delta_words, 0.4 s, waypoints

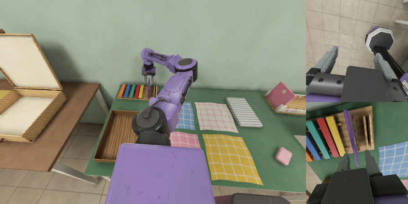R -30 542 700, 0 100 -1, 100 0 -7, 40. L -252 337 -533, 0 100 0, 7 0 100, 94. Base. Head -86 48. Camera 689, 0 74 67, 100 0 0

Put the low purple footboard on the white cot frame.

R left 6 down 63 away 10 tipaway 1 L right 0 tipaway 0 B500500500
